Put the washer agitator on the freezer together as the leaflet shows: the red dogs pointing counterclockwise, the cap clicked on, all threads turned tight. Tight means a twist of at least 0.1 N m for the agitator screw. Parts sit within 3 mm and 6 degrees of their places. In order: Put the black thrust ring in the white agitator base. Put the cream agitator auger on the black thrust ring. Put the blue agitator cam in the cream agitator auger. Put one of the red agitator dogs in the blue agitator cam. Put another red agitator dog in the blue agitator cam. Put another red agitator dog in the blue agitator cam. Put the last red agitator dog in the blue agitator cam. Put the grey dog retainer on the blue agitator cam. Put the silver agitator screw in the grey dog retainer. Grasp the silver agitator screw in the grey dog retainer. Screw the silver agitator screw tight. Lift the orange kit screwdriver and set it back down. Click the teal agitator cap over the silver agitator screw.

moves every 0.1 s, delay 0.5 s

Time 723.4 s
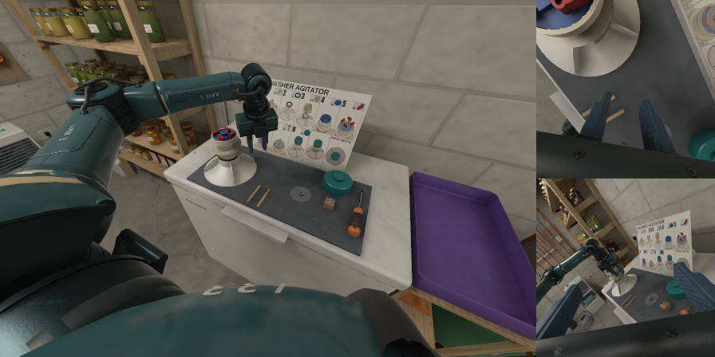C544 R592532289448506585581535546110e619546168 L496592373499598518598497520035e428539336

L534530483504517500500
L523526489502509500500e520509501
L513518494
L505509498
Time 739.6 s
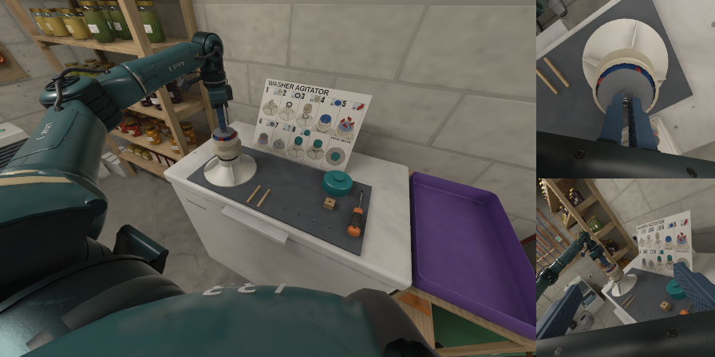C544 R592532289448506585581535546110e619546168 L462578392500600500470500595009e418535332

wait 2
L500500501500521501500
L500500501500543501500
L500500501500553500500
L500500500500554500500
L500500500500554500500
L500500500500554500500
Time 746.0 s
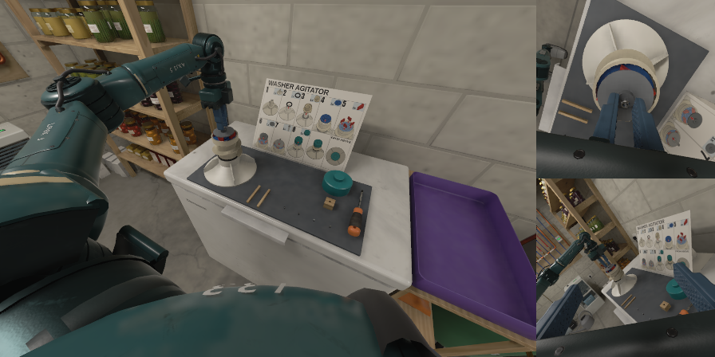C544 R592532289448506585581535546110e619546168 L462578392499600500509500600018e418535332

hold
hold
L500500499499523500482e500496500
L501500499499546500500
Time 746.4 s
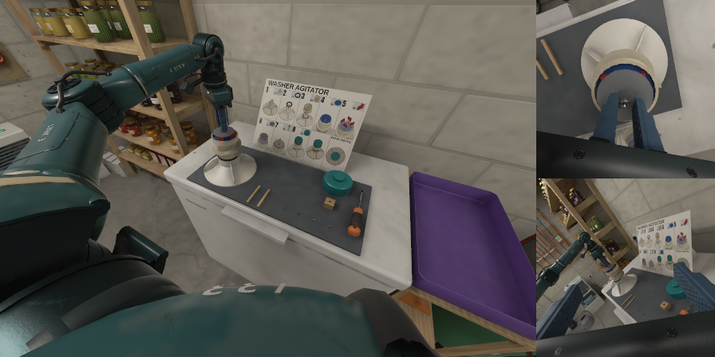C544 R592532289448506585581535546110e619546168 L462578392499600500442499581018e418536332

L501500500500557500500
L501500500500558499500
L500500500500558500500
L500500500500558500500
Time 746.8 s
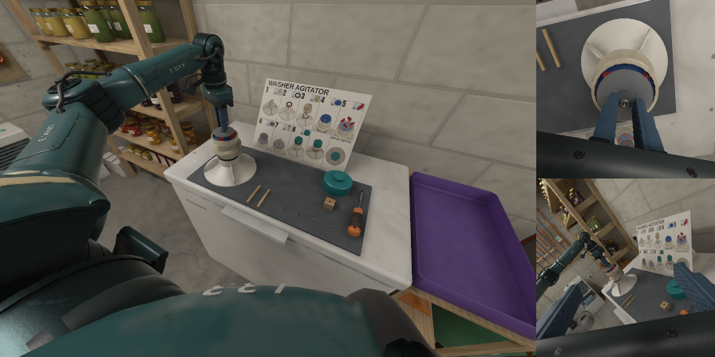C544 R592532289448506585581535546110e619546168 L462578392499600500443499582017e418536332

L500500499500558500500
L500500499499558500500
L500500499499557500500
L500500499500557500500
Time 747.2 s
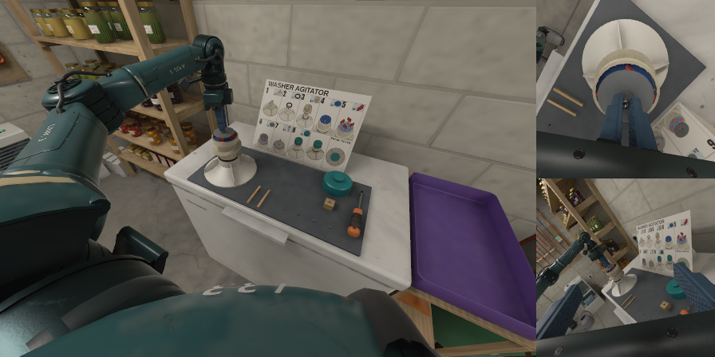C544 R592533289448506585581535546110e619546168 L462579392500600500530500595009e418536332

L500500499500558500500
L500500499500558501500
L500500499499558501500e501496500
L500500499499558500500
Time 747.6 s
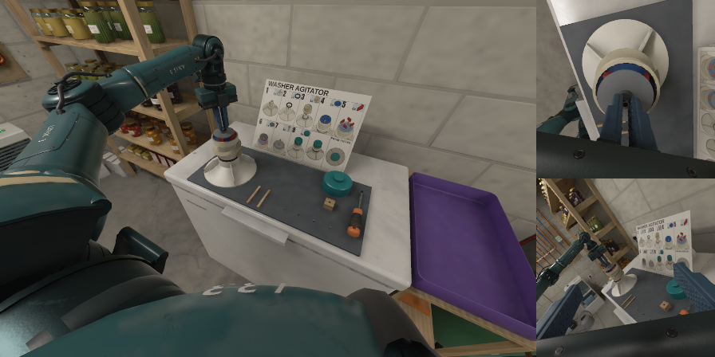C544 R592533289448506585581535546110e619546168 L462579392500600500586500551009e418536332

L500500499499557500500
L499500499500557500500
L499500499500558500500
L499500499500558500500
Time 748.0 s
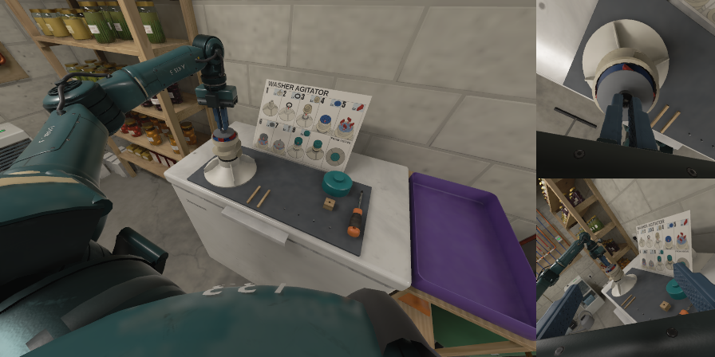C544 R592533289448506585581535546110e619546168 L463579392500600500592500460009e418536332

L499500499500558501500
L499500500500557501500
L499500500499557501500
L499500500499557501500
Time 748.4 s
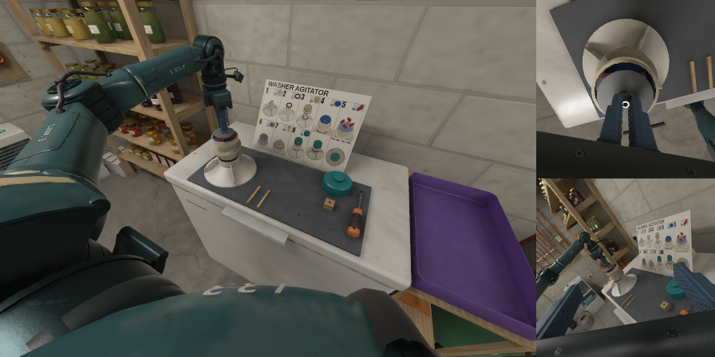C544 R592533289448506585581535546110e619546168 L463579392500600500542500409009e418536332

L499500500500558500500
L499500500500558500500
L499500500500558500500
L499500500500557500500e500496500
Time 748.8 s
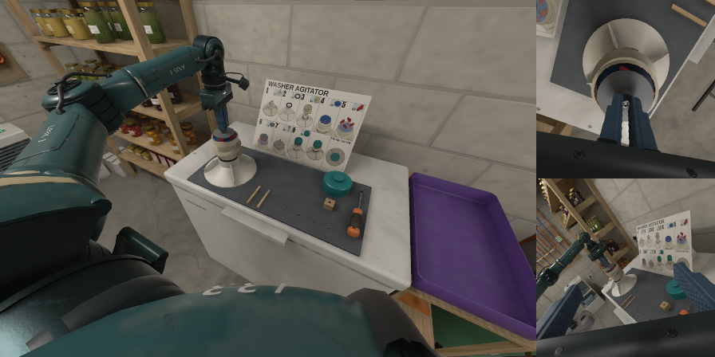C544 R592533289448506585581535546110e619546168 L463579392500600500461500408009e418536332

L500500500500557501500
L500500500500554501500
L500500500500535500500
L500500500500514500500
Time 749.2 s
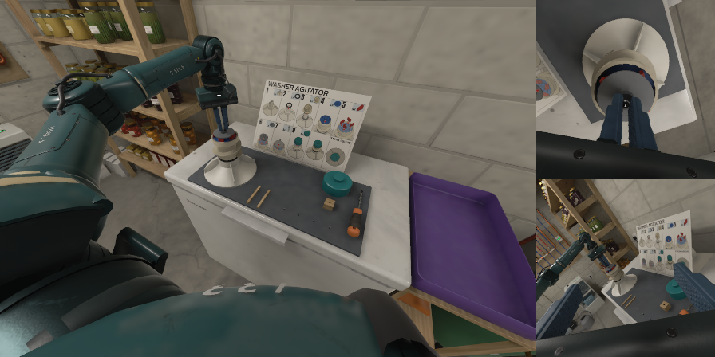C544 R592533289448506585581535546110e619546168 L463579392500600500403500478009e418536332

hold
hold
L500500500500476500510
L500500500500453500509
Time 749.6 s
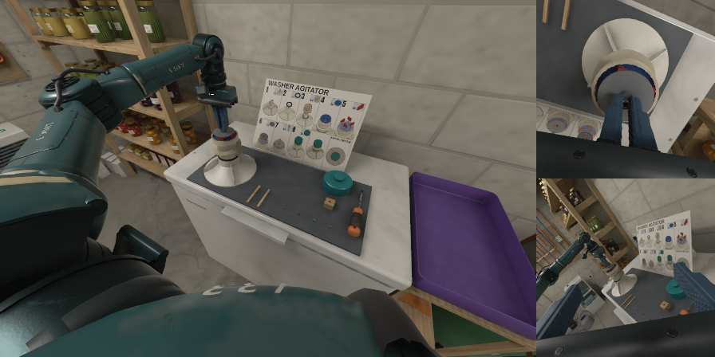C544 R592532289448506585581535546110e619546168 L463578392500600500411500546009e418535332

L500501500500443500500
L500500500500443500500
L500500500500442500500
L500500500500442500500
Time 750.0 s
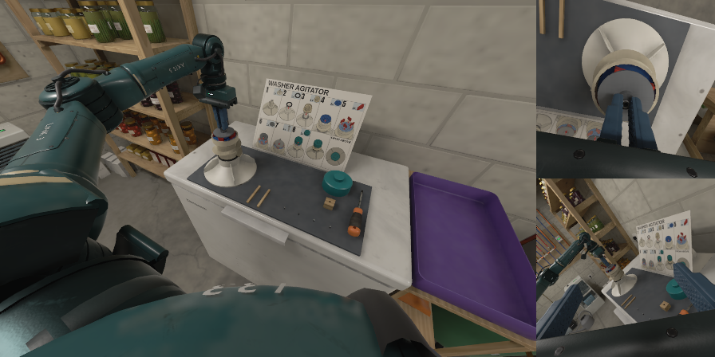C544 R592532289448506585581535546110e619546168 L463578392500600500407500537014e418535332

L500500500500443500500e501497501
L500500500501443500500
L500500500501442500500
L500500500500442500500
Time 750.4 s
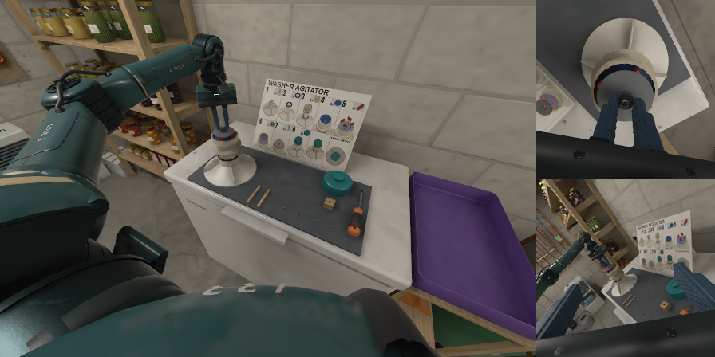C544 R592532289448506585581535546110e619546168 L462578392499600500406499466018e418535332

L500500500500442499500
L500500500501443500500
L500500500501443500500
L501500500500442500500
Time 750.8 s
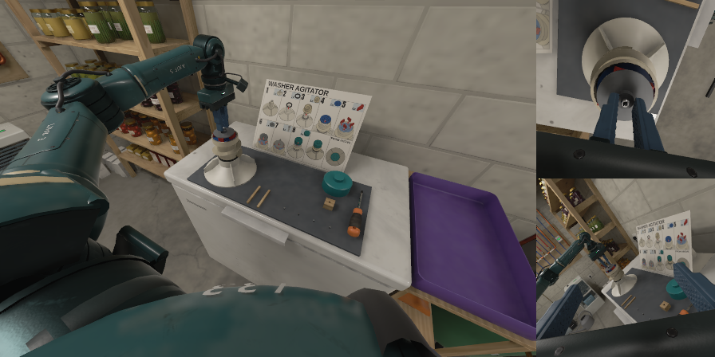C544 R592533289448506585581535546110e619546168 L462579392499600500462500408018e418535332

L500500500500442500500e500497499
L500500500500442500500
L500499500500442500500
L500500500500443500500
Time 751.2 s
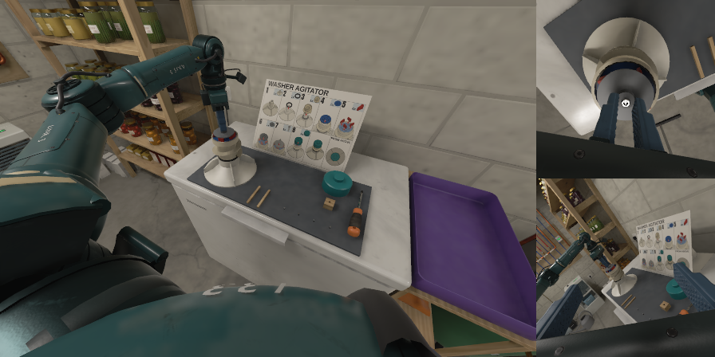C544 R592533289448506585581535546110e619546168 L463579392500600500552500414018e418536332

L500501500501443500500
L500500500501442500500
L500500500500442500500
L500500500500442500500
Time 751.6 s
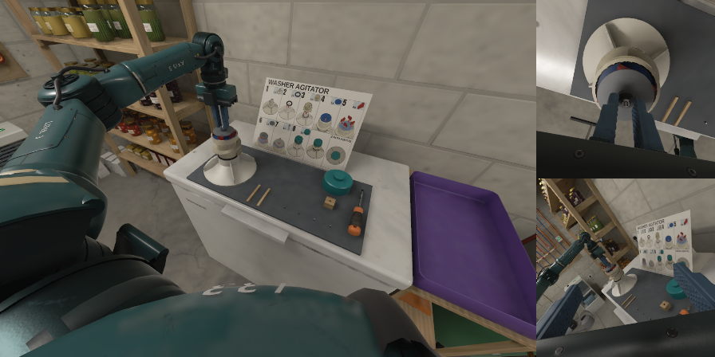C544 R592531289448506585581535546110e619546169 L463577392500600500598500482018e418534332

L500500500500443500500
L500500500500443500500e500497500
L499500500500442500500
L500500500500442500500
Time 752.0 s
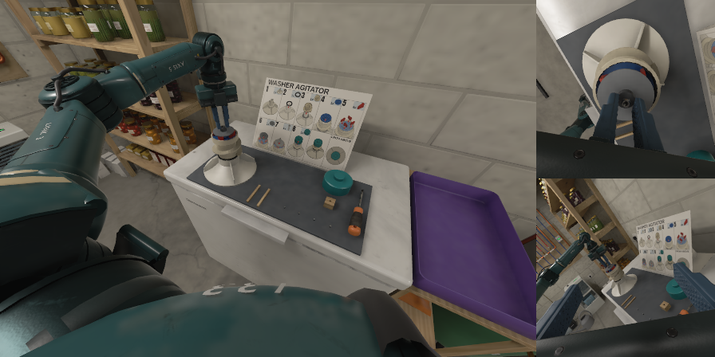C544 R592531289448506585581535546110e619546169 L463577392500600500585500552018e418534332

L500501500500443500500
L500500500501446500500
L500500500501465500500
hold
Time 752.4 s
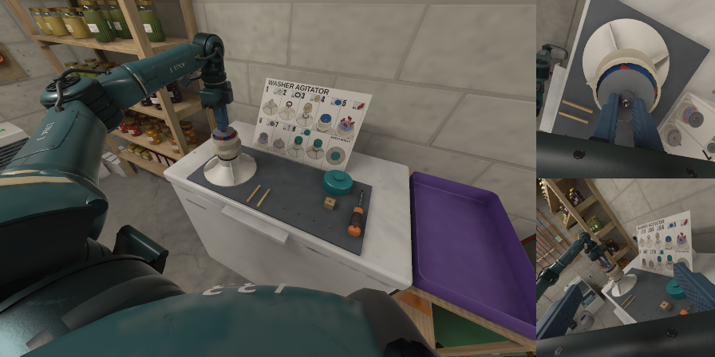C544 R592532289448506585581535546110e619546168 L463578392499600500509500600018e418535332

hold
hold
L500499500499523500482
L500499501499546500500
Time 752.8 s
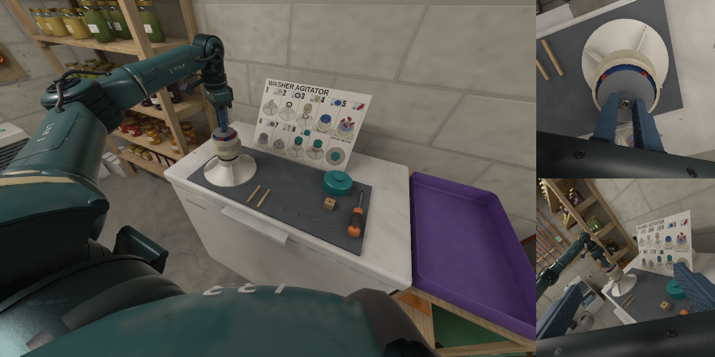C544 R592532289448506585581535546110e619546168 L462578392499600500442499581018e418535332

L501500501500557500500
L501500500500558500500
L501500500500558500500
L501500500500558500500e499497499
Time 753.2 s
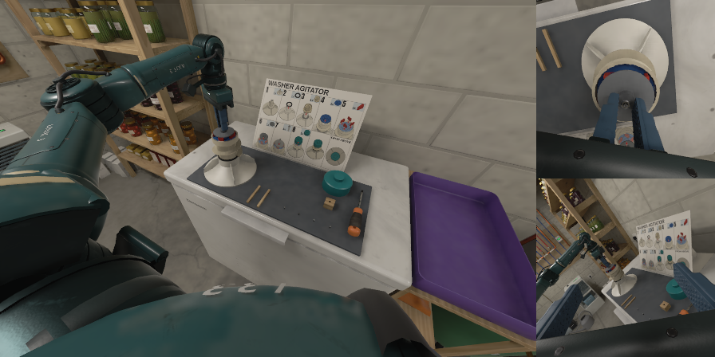C544 R592532289448506585581535546110e619546168 L463578392499600500443499582018e418535332

L500500500500558500500
L500500500500558500500
L500500500500558500500
L501500500500557500500
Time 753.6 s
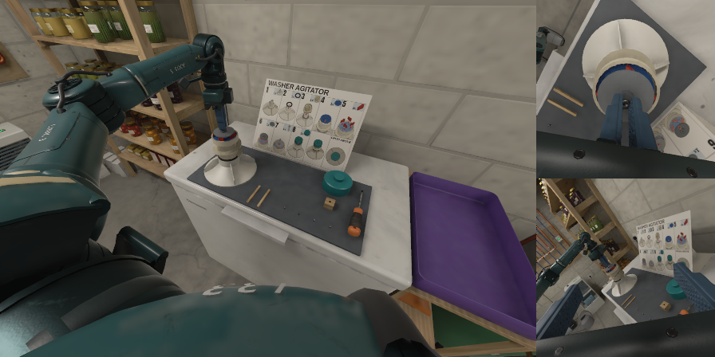C544 R592532289448506585581535546110e619546168 L463578392499600500530500595009e419536332

L500500500499557500500
L500500500499558500500
L500500500500558500500
L500500500500558500500
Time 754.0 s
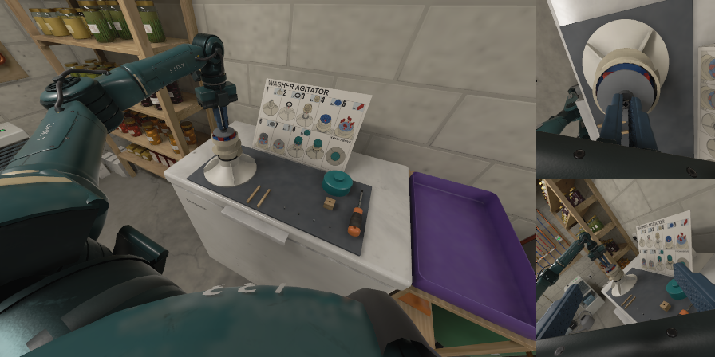C544 R592532289448506585581535546110e619546168 L463578392500600500591500541009e418535332

L500500500500557500500
L500500500500557500500e499497499
L500500500500558500500
L500500500500558500500
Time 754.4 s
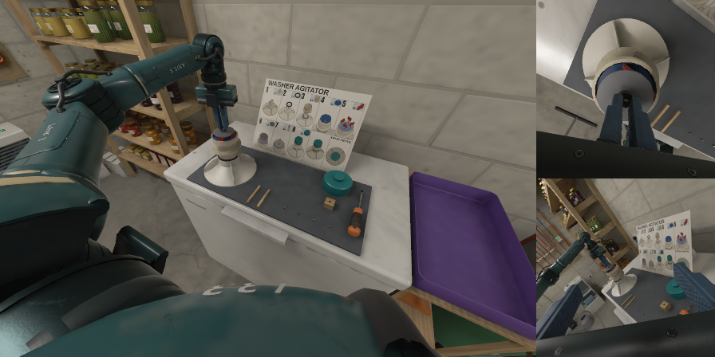C544 R592532289448506585581535546110e619546168 L463578392500600500592500460009e418535332

L500500500500558500500
L500500500500558500500
L500500500500558500500
L500500500500557500500
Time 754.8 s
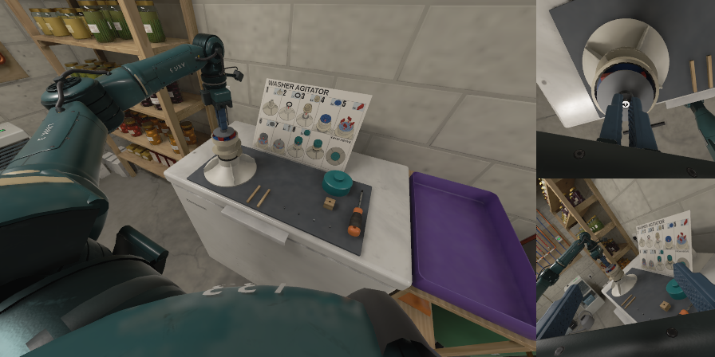C544 R592532289448506585581535546110e619546168 L463578392500600500532500405009e418535332

L500500500500557500500
L500500501500558501500
L500500501500558501500e501495500
L500500501500558500500
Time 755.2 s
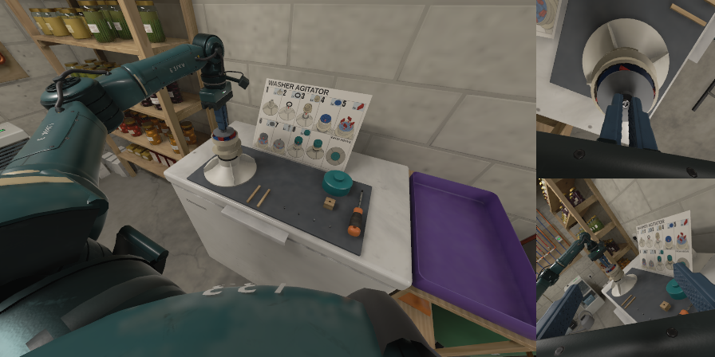C544 R592532289448506585581535546110e619546168 L463578392500600500451500413009e418535332

L500500501500557500500
L500500501500554500500
L500500501500535500500
hold
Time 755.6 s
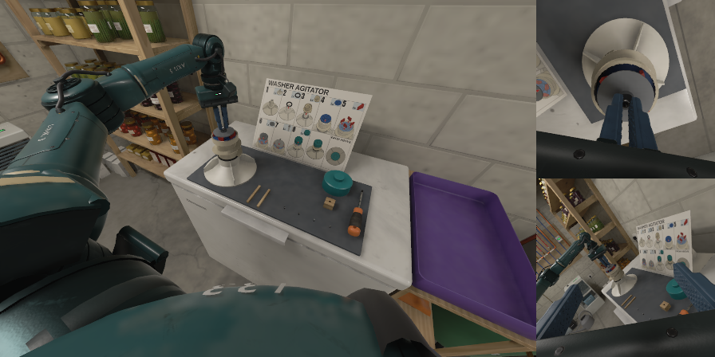C544 R592532289448506585581535546110e619546169 L463578392499600500402500478009e418535332

hold
hold
L500500501500477500510
L500500501500453500509
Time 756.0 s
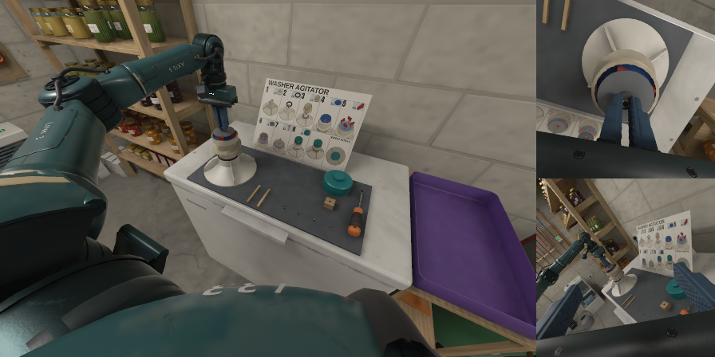C544 R592532289448506585581535546110e619546169 L463578392500600500412500547009e418534332

L500500501500442500500
L500500500500442500500
L500500499500442500500
L500500500501442500500
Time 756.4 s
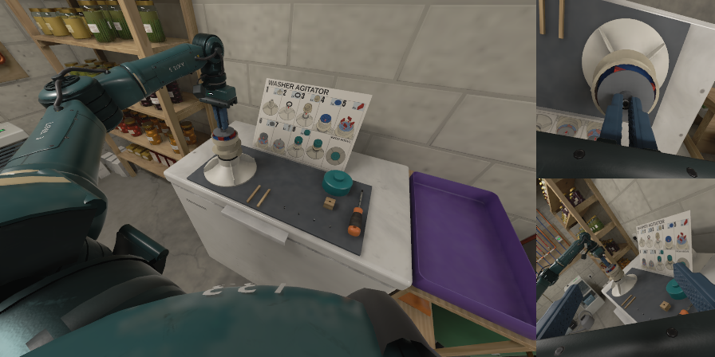C544 R592532289448506585581535546110e619546169 L463578392500600500408500539009e418534332

L500500500501442500500
L500500500500442500500e501497501
L500500500500442500500
L501500500500443500500
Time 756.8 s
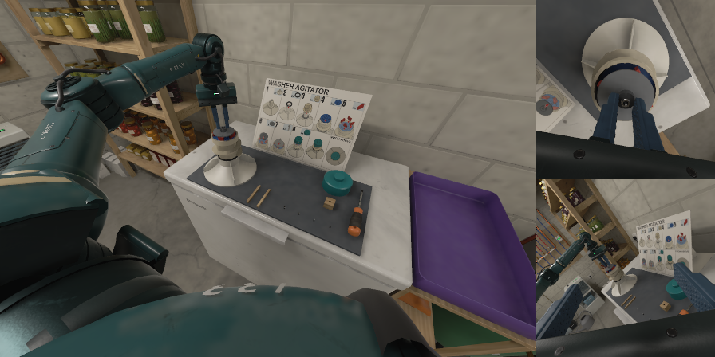C544 R592532289448506585581535546110e619546168 L463578392500600500406500467018e418535332

L500500500500443500500
L500500500501442500500
L500500500501442500500
L500500500500442500500
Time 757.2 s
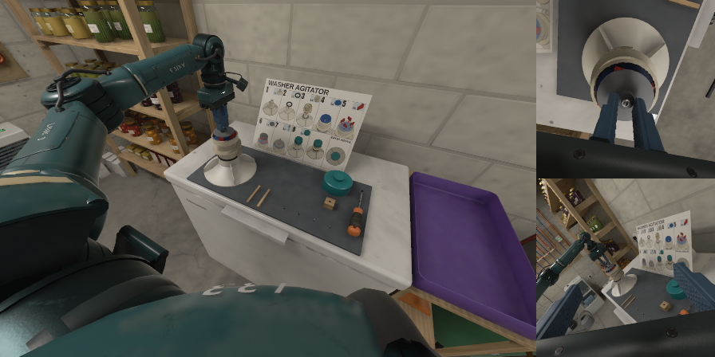C544 R592532289448506585581535546110e619546168 L463578392499600500472500404018e418535332

L500500500500442500500
L500500500500443500500e500497500
L500500500501443500500
L500500500501442500500
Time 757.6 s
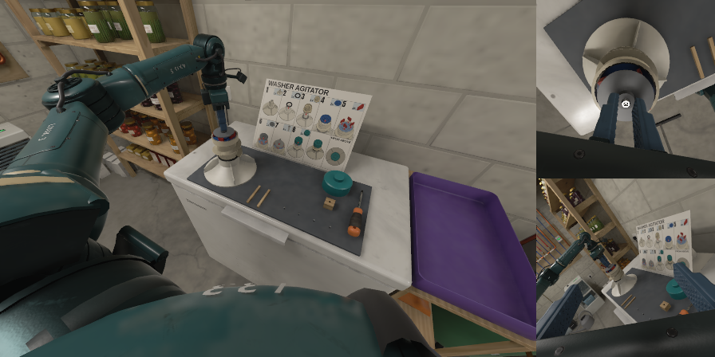C544 R592532289448506585581535546110e619546168 L463578392499600500543500410018e418535332

L500501500500442500500
L500500500500442500500
L500500500500442500500
L500500499501443500500
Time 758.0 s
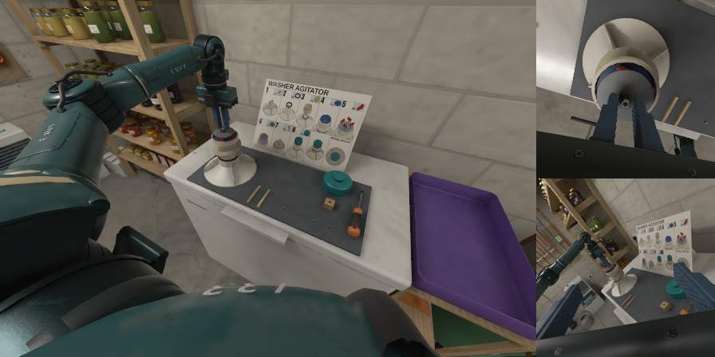C544 R592533289448506585581535546110e619546168 L463579392499600500598501481018e418535332

L500500500500443500500
L500500500500442500500e500497499
L500500500500442500500
L500499500501442500500
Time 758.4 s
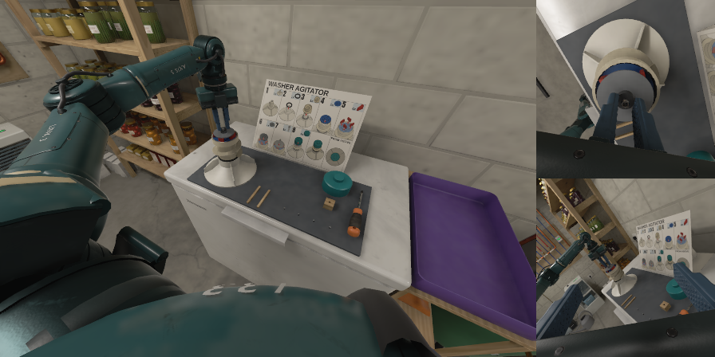C544 R592533289448506585581535546110e619546168 L463579392499600500580501561018e419536332

L500499500500442500500
L500501500500446500500
L500501500500466500500
L500500500500487500500
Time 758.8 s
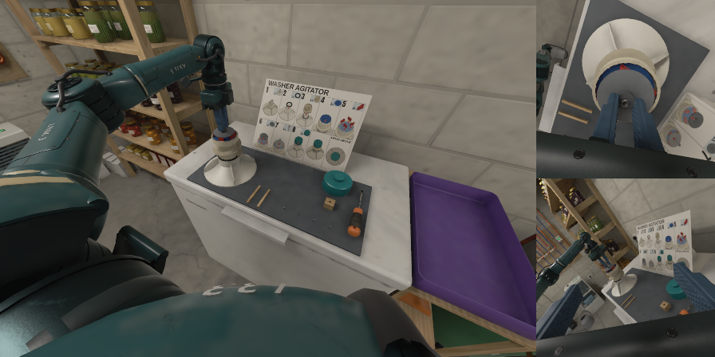C544 R592532289448506585581535546110e619545168 L463578392499600500519500598018e419535332

hold
hold
L500500500500524500482
L500500500500547500500
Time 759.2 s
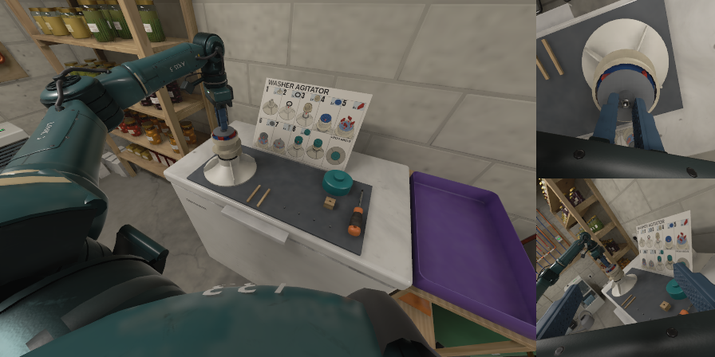C544 R592531289448506585581535546110e619546169 L463578392499600500442500581018e418535332

L500501500500557500500
L500501500500557500500
L500501500500557500500
L500501500500558500500e500497501
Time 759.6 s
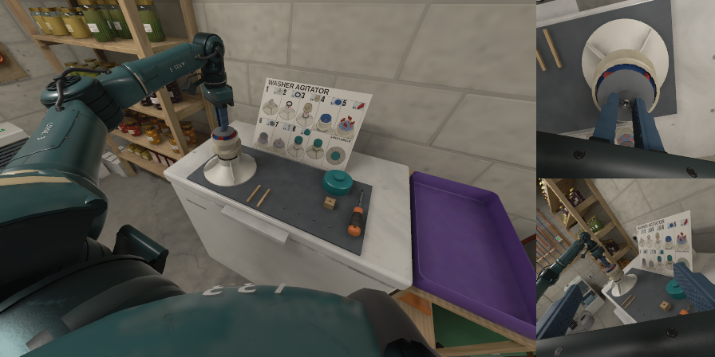C544 R592531289448506585581535546110e619546169 L463578392499600500442500582018e419535332

L500501500500558500500
L500500500500558500500
L500500500500558500500
L500500500500558500500
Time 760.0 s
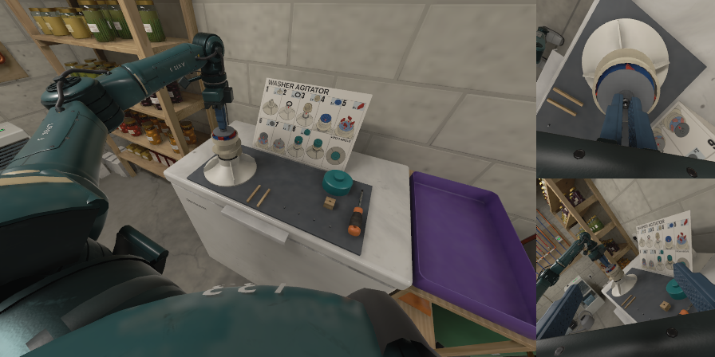C544 R592531289448506585581535546110e619546169 L463578392500600500530500595009e418535332

L500501500500557500500
L500501500500557500500
L500500500500558501500
L500500500500558501500
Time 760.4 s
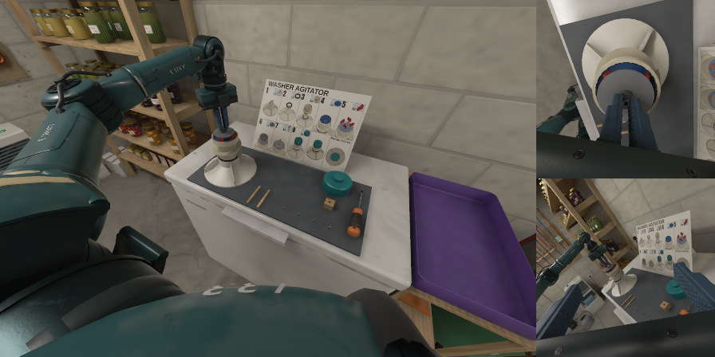C544 R592533289448506585581535546110e619546168 L463579392500600500591500541009e418536332

L500500500499558500500
L500500500499558500500
L500500500500557500500e499497499
L500500500500557500500
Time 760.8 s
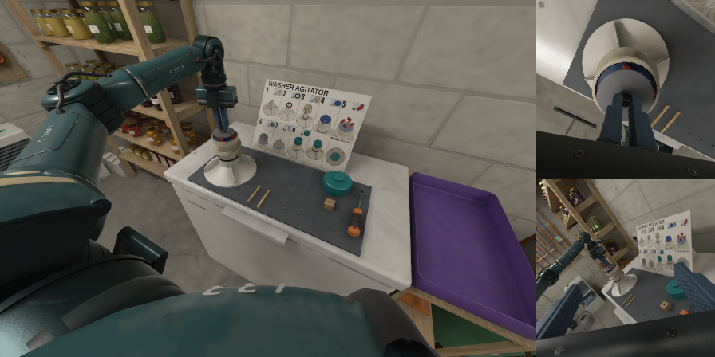C544 R592533289448506585581535546110e619546168 L463579392500600500592500460009e418536332

L500500500500558500500
L500500500500558500500
L500500500499558500500
L500500500499558500500
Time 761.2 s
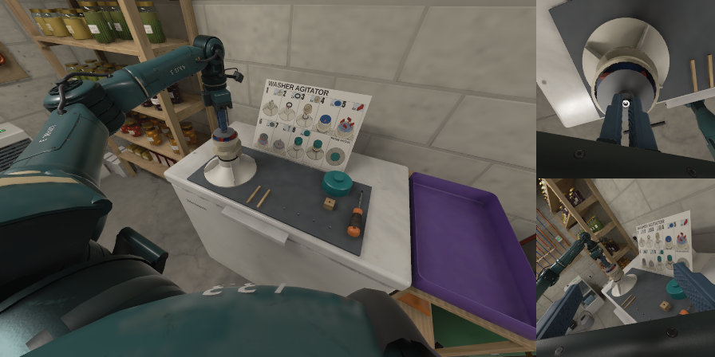C544 R592532289448506585581535546110e619546168 L463579392500600500532500405009e418535332

L500500500500557500500
L500500500500557500500
L500500500500558500500
L500500500500558500500e499497499
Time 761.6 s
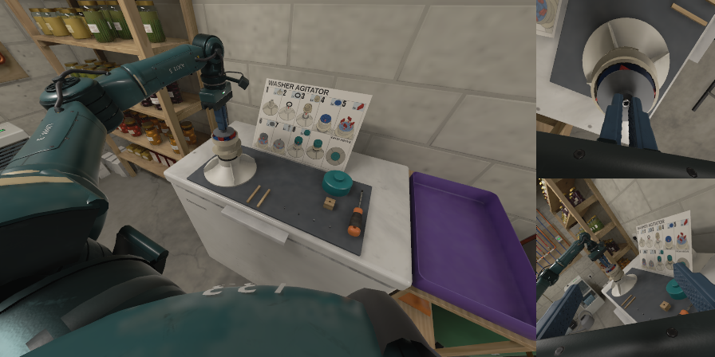C544 R592532289448506585581535546110e619546168 L463578392500600500451500413009e418535332

L500500500500558500500
L500501500500554501500
L500500500500534501500
L500500500500513500500
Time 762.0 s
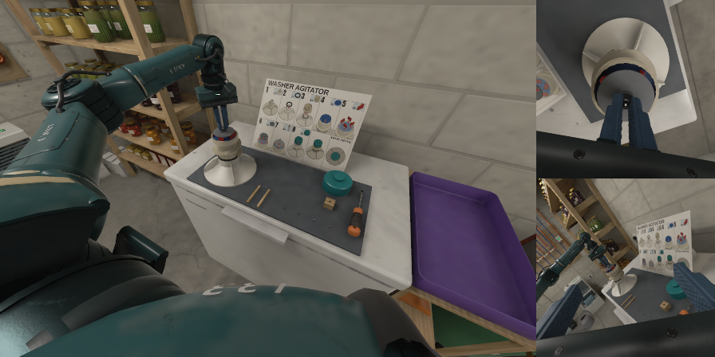C544 R592532289448506585581535546110e619546168 L463578392500600500403500478009e418536332

hold
hold
L500500500500477500510
L500500500500454500509
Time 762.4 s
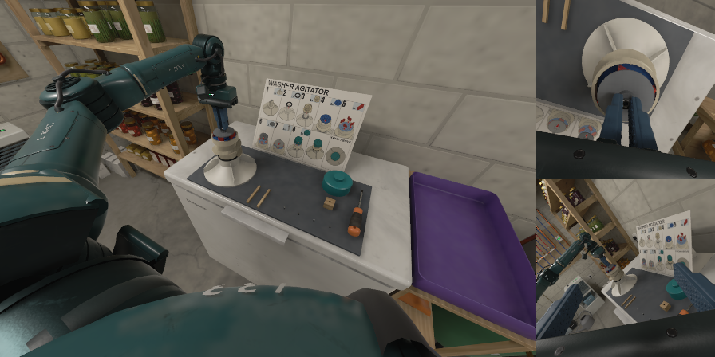C544 R592532289448506585581535546110e619546168 L463578392500600500410500544009e418535332

L500500500500443500500
L500500500500442500500
L500500500500442500500
L500500500500442500500e500498500
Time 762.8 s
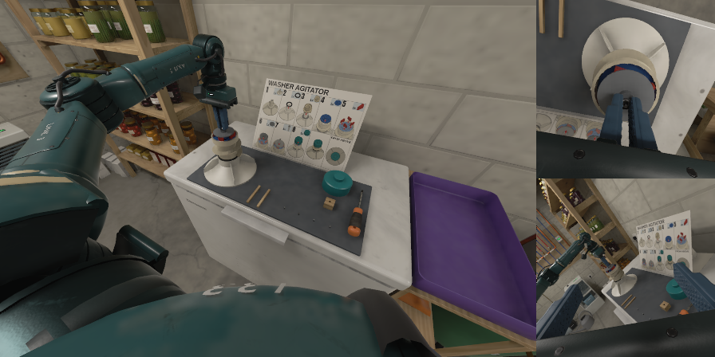C544 R592532289448506585581535546110e619546168 L463578392500600500407500538012e418535332

L500500500500442500500
L500501500501443500500
L500501500501443500500
L500500500501442499500
